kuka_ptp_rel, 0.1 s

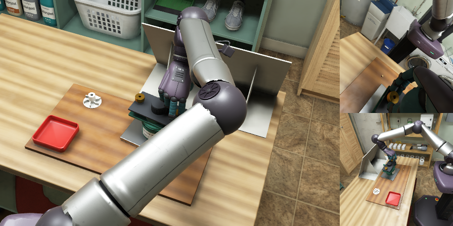R joints 41 68 67 64 -46 115 -156, 525 -119 1024, 0 0 -100, -99 10 0, 21, tips 15 27 124, 24 62 125, 6 62 125, -10 43 56, -22 42 51. Torso joints 742. Base. Camera -229 -196 1836, 67 9 -73, 20 -98 6

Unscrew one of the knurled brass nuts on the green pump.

PTP_REL {A1 0.69, A2 -0.03, A3 -0.01, A4 -0.56, A5 2.54, A6 -0.77, A7 4.25}
GRIP(32.0)
SET_thumb({thumb_x 0.0, thumb_y -3.6, thumb_z -0.1})
SET_index({index_x 0.2, index_y 4.8, index_z 0.0})
SET_middle({middle_x 0.0, middle_y 5.8, middle_z 0.0})
SET_little({little_x -0.4, little_y 0.0, little_z 0.9})
